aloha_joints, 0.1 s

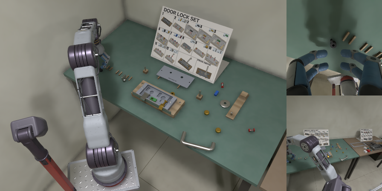R joints 3 32 82 3 79 102, 884 -22 50, -21 6 -98, -29 -96 0, 29, tips 18 -23 131, 18 22 131, -18 22 131, -18 -23 131. Torso joints 186. Base. Camera -295 -185 1143, 64 -3 -77, -17 -98 -10
[0.059, 0.551, 1.423, 0.046, 1.378, 1.788, 0.23, 0.018, -0.023, 0.131, 0.018, 0.022, 0.131, -0.018, 0.022, 0.131, -0.018, -0.023, 0.131, 0.186, 0.000, 0.000, 0.000]

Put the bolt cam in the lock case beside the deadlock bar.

[0.059, 0.552, 1.435, 0.047, 1.364, 1.788, 0.23, 0.018, -0.023, 0.131, 0.018, 0.023, 0.131, -0.018, 0.023, 0.131, -0.018, -0.023, 0.131, 0.186, 0.000, 0.000, 0.000]
